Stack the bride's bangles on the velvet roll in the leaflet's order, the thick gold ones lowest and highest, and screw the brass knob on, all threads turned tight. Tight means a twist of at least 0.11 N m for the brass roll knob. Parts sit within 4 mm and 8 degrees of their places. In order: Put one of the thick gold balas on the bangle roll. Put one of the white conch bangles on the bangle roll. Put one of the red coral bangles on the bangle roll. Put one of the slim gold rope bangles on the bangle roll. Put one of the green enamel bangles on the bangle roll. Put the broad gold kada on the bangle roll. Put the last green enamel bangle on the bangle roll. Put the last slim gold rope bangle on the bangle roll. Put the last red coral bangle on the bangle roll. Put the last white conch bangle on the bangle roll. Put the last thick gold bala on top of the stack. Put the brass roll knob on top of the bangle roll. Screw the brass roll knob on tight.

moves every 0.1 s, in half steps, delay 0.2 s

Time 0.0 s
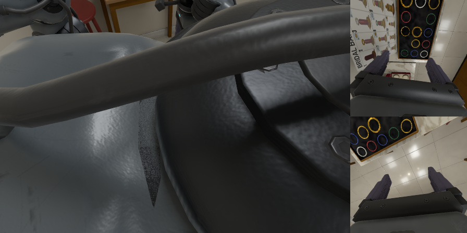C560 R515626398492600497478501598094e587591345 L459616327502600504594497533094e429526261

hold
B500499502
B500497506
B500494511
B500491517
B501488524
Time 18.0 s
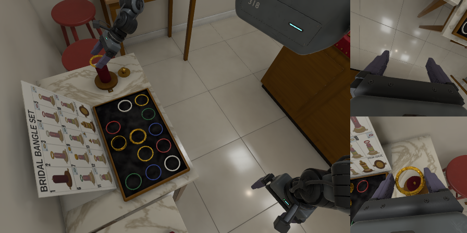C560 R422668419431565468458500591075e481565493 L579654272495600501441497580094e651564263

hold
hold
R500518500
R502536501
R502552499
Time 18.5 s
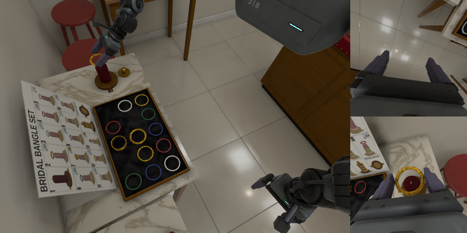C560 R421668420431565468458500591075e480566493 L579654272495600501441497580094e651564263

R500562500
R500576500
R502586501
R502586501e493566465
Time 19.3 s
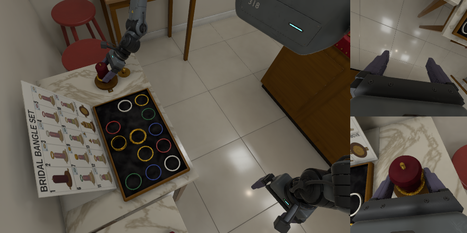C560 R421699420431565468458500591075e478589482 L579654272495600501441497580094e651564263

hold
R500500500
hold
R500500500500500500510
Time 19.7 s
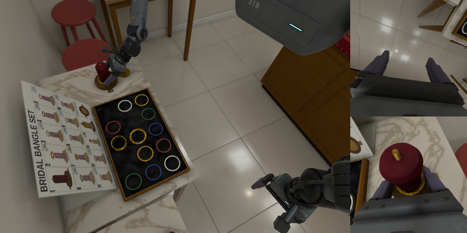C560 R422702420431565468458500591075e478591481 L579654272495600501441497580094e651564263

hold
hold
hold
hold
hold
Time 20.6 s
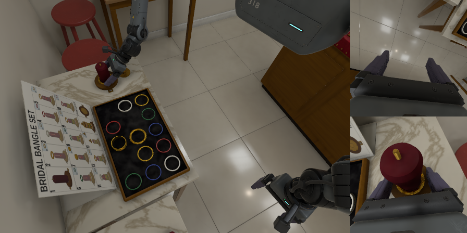C560 R423701420431565468458500591085e478590482 L579654272495600501441497580094e651564263

R565458511500486500500
R570464494502478501500
R565474472500470500500
R555482455500464500500
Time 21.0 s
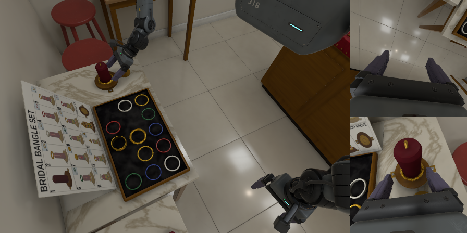C560 R435693422434565462450499586085e480582488 L579655273495600501441497580094e651564263

R548490453500464500500
R542496451501464498500
R538498450501464498500
R530498448500464500500
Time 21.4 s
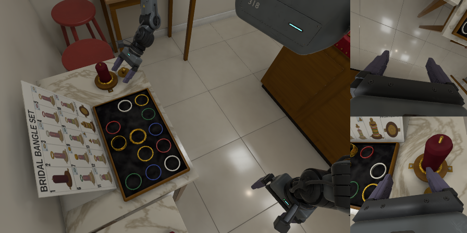C560 R446690412447566446429499570085e480580489 L579654272495600501441497580094e651564263

R527502445500464500500
R520508439501464498500
R513510435501464498500
R505514433500466500500
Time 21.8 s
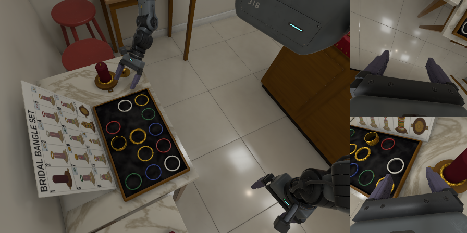C560 R452691399463566434412499548085e479582487 L579654272495600501441497580094e651564263

R501516434500470500500
R500514444501478498500
R500508461501486498500
R501506482
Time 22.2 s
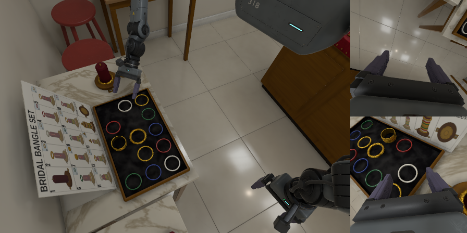C560 R453694385479566428404500528085e476587481 L579654272495600501441497580094e651564263

hold
R500500500
hold
R499500498500500500495
R498510491500498500500
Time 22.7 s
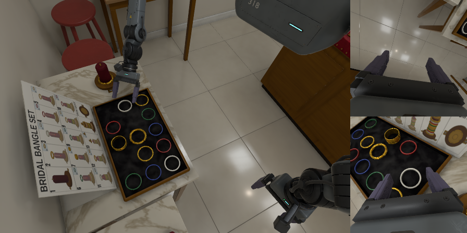C560 R453694383481566427403500525085e476588479 L579654272495600501441497580094e651564263

R496522484500494500500
R496534482500494500500
R497538489500496500500e495526472
R499532496
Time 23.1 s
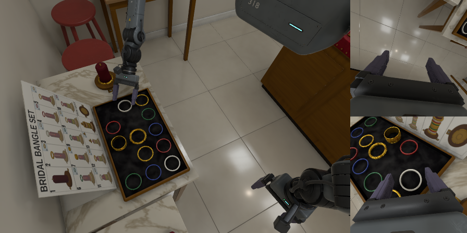C560 R452699380483566427402500522080e475592476 L579654272495600501441497580094e651564263

R499518498
R500510500
hold
hold
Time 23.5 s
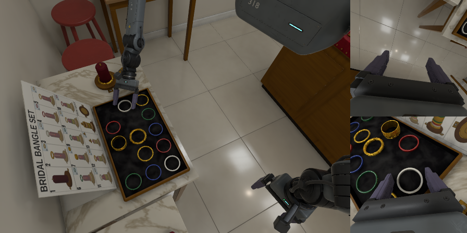C560 R452704379484566427402500521080e475596473 L579654272495600501441497580094e651564263

hold
R502500501500500500483
hold
hold
hold
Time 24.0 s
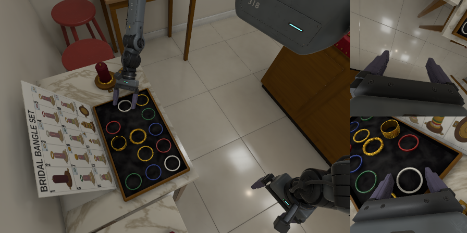C560 R452704380484566427402500521080e475596473 L579654272495600501441497580094e651565263

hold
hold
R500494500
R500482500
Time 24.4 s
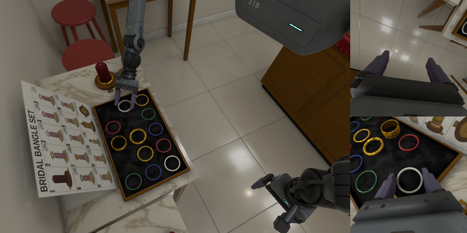C560 R452704380484566427402500521066e475595473 L579654272495600501441497580094e651565263

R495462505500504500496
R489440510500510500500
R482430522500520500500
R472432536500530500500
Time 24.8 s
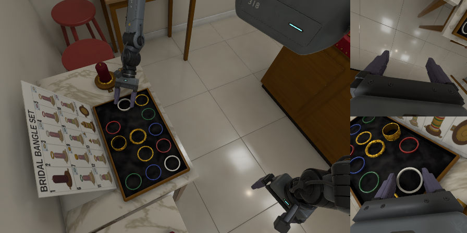C560 R452698380482566427403500524066e475590477 L579654272495600501441497580094e651564263

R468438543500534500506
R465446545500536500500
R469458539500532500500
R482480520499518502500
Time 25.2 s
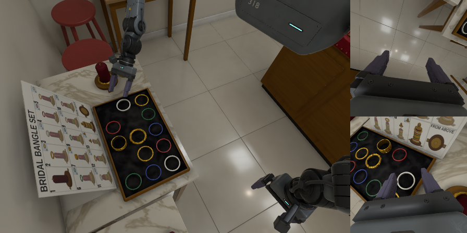C560 R446683388467566433410500545062e477579485 L579654272495600501441497580094e651564263

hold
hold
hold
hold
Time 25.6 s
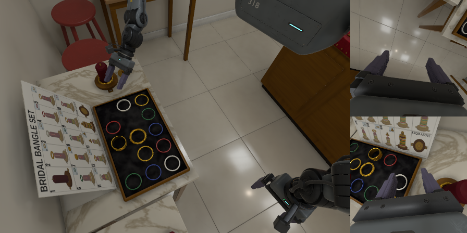C560 R442679392459566437416499555063e477577487 L579654272495600501441497580094e651565263

R508506494500494500518
R516514486500486500500
R522522481500476500500
R523526477500468500500
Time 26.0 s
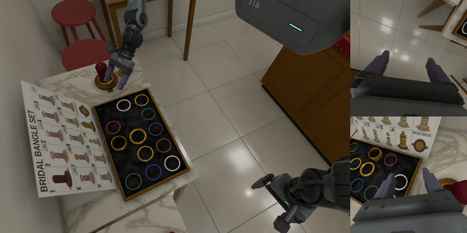C560 R443680391460566436415499552081e477578486 L579654272495600501441497580094e651564263

R522528479501464498500
R522530481501462498500
R519532484500462500500
R516534488498466499500
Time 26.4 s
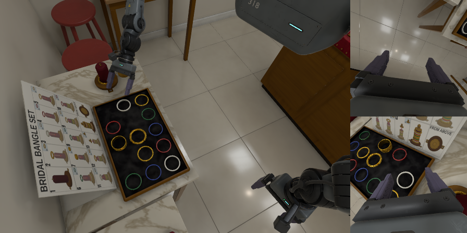C560 R448686387477566429405500530081e476582483 L579654272495600501441497580094e651564263

R510532492501474498500
R505526497501484498500
R502514499500492500500
hold
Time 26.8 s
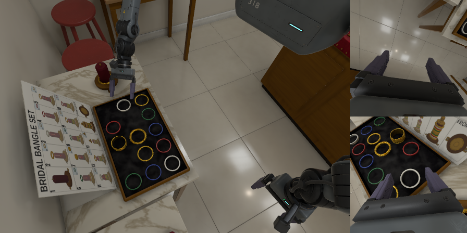C560 R451693384495566425400500507081e475587479 L579654272495600501441497580094e651564263

hold
hold
R498512491
R498524483
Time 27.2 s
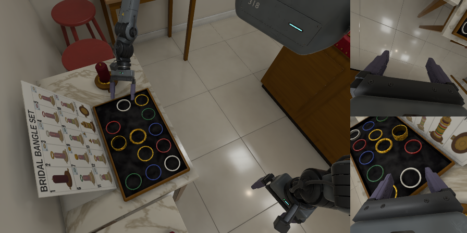C560 R451694384496566425400500505081e475587478 L579654272495600501441497580094e651564263

R501534480
R500538485
R500532494
R501520498
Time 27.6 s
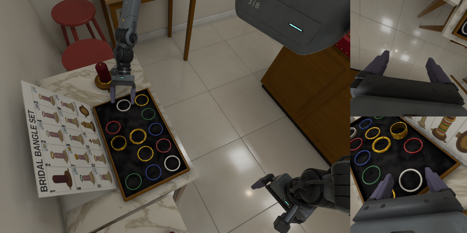C560 R451701381496566425400500505081e474593474 L579654272495600501441497580094e651565263

R500510500
hold
hold
hold
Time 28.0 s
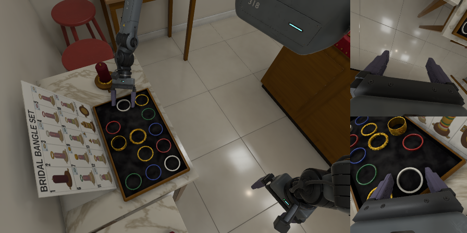C560 R451704380496566425400500505081e475595472 L579654272495600501441497580094e651564263

R502502501500500500482
hold
hold
hold
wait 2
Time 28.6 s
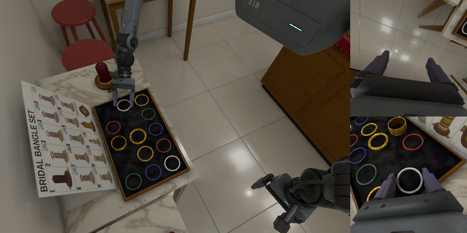C560 R451704380496566425400500505067e475595472 L578654272495600501441497580094e651564263

R500494500500500500495
R499484502
R495462503500504500500
R489442510500512500500
R484432521500522500500
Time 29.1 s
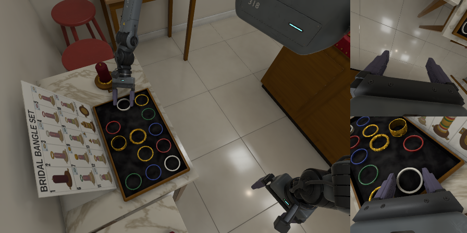C560 R451700381495566425400500507067e474592474 L579654272495600501441497580094e651565263

R478434529500530500500
R472444534500534500500
R470452535500536500500
R470458535500538500500
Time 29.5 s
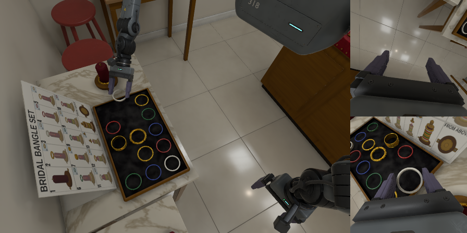C560 R446686387479566428404500527067e476582483 L579654272495600501441497580094e651564263

R471462538500538500500
R471466538500536500500
R469468539500536500500
R468474541500536500500
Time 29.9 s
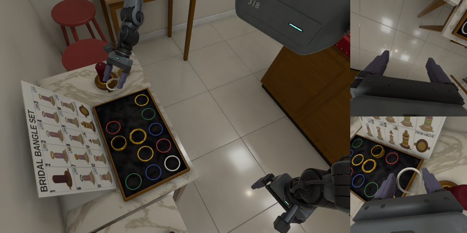C560 R440677395460567437415500553067e478574489 L579654272495600501441497580094e651564263

R468478543500538500500
R465482547499538502500
R462484548499536502500
R461488554500536500500
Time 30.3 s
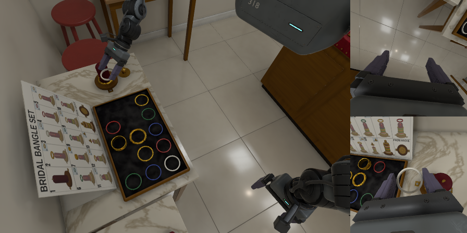C560 R433672404444566450434500575067e479570491 L579654272495600501441497580094e651564263

R458494557500534500500
R461500554500528500500
R470502544500520500500
R480500528500512500500
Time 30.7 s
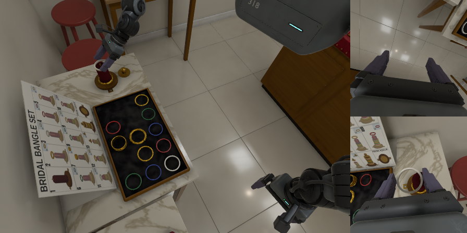C560 R424671416434566465454500589067e480567492 L579654272495600501441497580094e651564263

hold
R498500501502500501500
hold
hold
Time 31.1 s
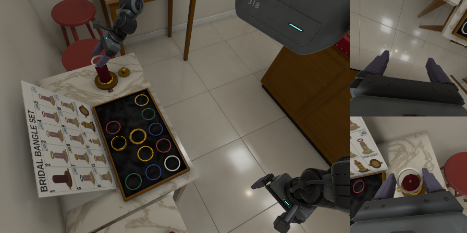C560 R421671420432566469459500591067e480566493 L579654272495600501441497580094e651564263

R501516498
R501532498
R502544499
R502554501
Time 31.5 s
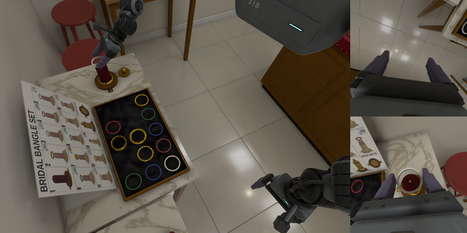C560 R421674420432566469458500591067e480569492 L579654272495600501441497580094e651565263

R500568500
R502578501e491558471
R502576501e492554469
R501564498
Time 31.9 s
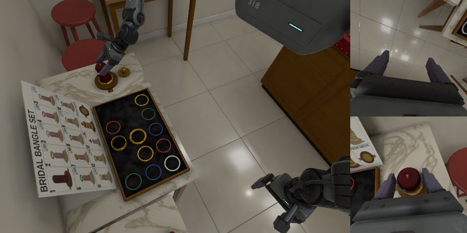C560 R422689420432566469458500591067e478580487 L579654272495600501441497580094e651564263

R500546500
R499528502
R499512502
hold
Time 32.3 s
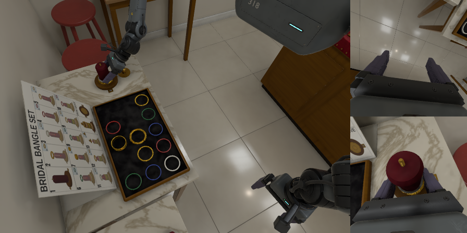C560 R421699420432566469459500591067e478588482 L579654272495600501441497580094e651565263

hold
R502502501500500500512
hold
hold
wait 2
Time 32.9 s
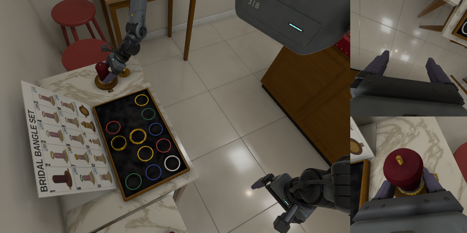C560 R422699420432566469459500591067e478588482 L578654272495600501441497580094e651565263

hold
R505492503
R518482509
R541470517
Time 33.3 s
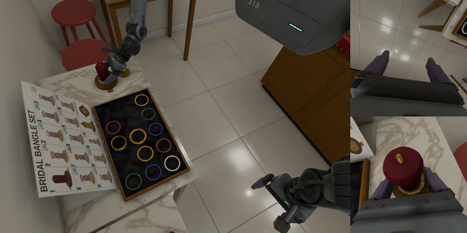C560 R422699420432566469459500591079e478588482 L579654272495600501441497580094e651565263

R560454522
R570450502500498500500
R569456465500494500500
R559468427498492499500
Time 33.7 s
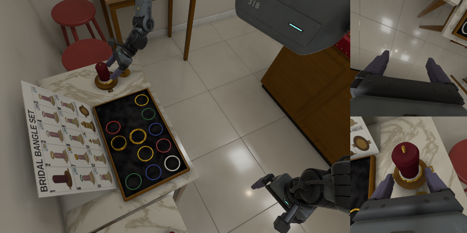C560 R434690423432566469458500591079e479580488 L579655273495600501441497580094e651565263

R544482404498492501500
R531494392499490502500
R521504390499490502500
R510510391500490500500
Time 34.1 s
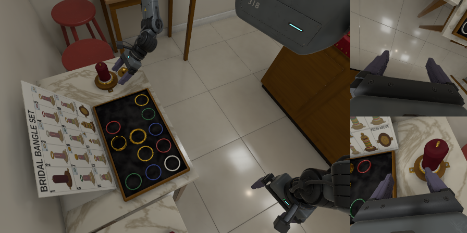C560 R445686404434566464452500588079e478586484 L579654272495600501441497580094e651565263

R503516389500488500500
R496520391500488500500e486550434
R496522391498490499500e487546430
R495522395498490499500
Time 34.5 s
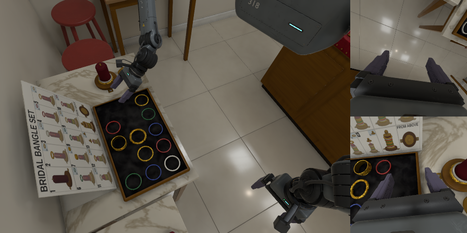C560 R446689380437566459445500584079e476598472 L579654272495600501441497580094e651565263

R496520400500492500500
R497516417500494500500
R499512442
R498506468
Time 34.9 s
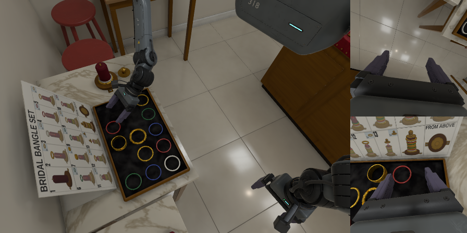C560 R445694358439565455440500580079e475607457 L579654272495600501441497580094e651565263

R499502487
hold
hold
R495512497
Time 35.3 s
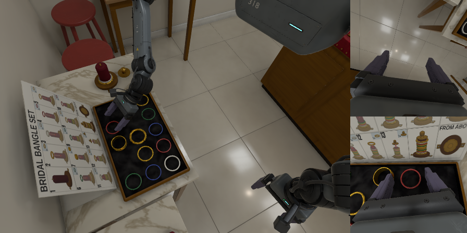C560 R444694354439565454440500580079e475609454 L579654272495600501441497580094e651565263

R488524491
R487534488
R490536491
R495530497
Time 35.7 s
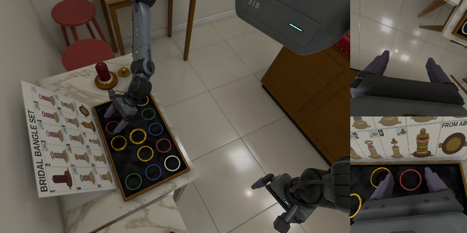C560 R442700352440565454440500580079e476611451 L579654272495600501441497580094e651565263

R500520500
R499510502
hold
hold
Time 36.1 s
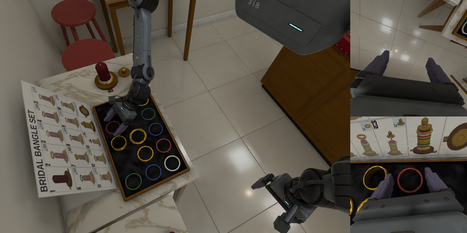C560 R442704352439565454440500580079e478614449 L579654272495600501441497580094e651564263

R501502498500498500482
hold
R500502500500500500500
hold
hold
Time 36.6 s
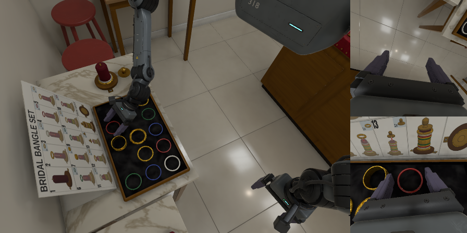C560 R441704351440565454439500580079e478614448 L578654272495600501441497580094e651565263

hold
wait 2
R502500501500500500495
R502490501
R499476502
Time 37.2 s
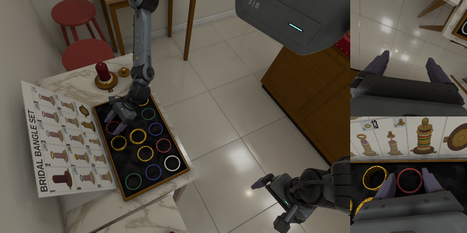C560 R441704351439565454440500580066e478614448 L578654272495600501441497580094e651565263

R493452511
R491438527500502500500
R484438554500504500500
R477446577500506500500
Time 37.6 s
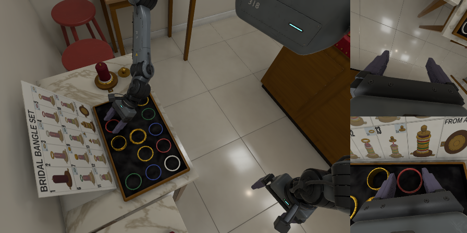C560 R441694354439565454440500580066e475608454 L579654272495600501441497580094e651564263

R474452590500508500500
R473458594500510500500
R471460594500510500500
R471460594500512500500
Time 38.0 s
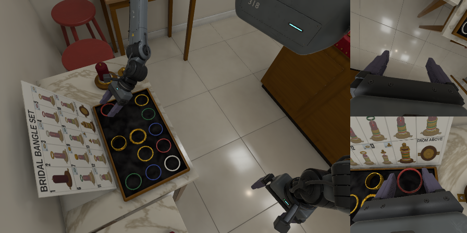C560 R436685370437565457444500583066e474596470 L579654272495600501441497580094e651565263

R471460594500512500500
R471462594500510500500
R472468598500510500500
R472474598500510500500
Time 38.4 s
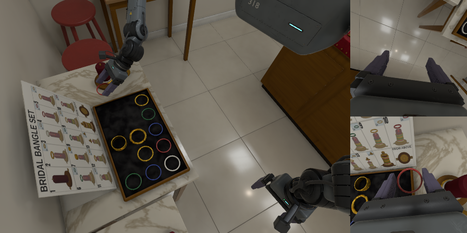C560 R430676391434565463451500587066e476582483 L579654272495600501441497580094e651564263

R473484592500508500500
R473490586500506500500
R478496567500504500500
R488500544
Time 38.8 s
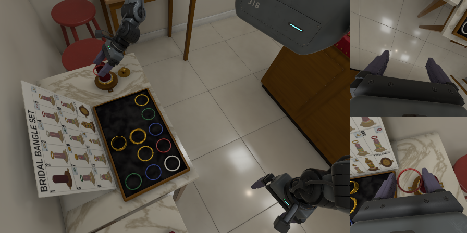C560 R424671412432565467457500590066e479569491 L579654272495600501441497580094e651565263

R495502519
hold
hold
hold
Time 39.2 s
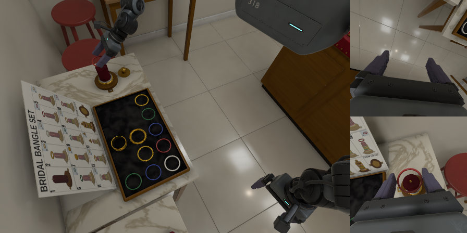C560 R422671420431565468458500591066e480566493 L579654272495600501441497580094e651565263

R501514498
R501530498
R502542499
R502550501
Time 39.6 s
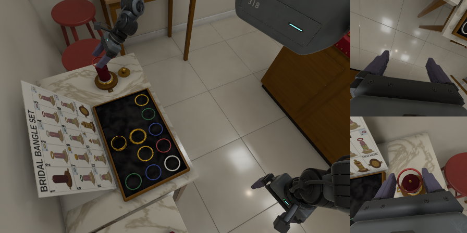C560 R422674420431565468458500591066e480569492 L579654272495600501441497580094e651565263

R500562500
R500572500
R502570501
R500560500e495546474
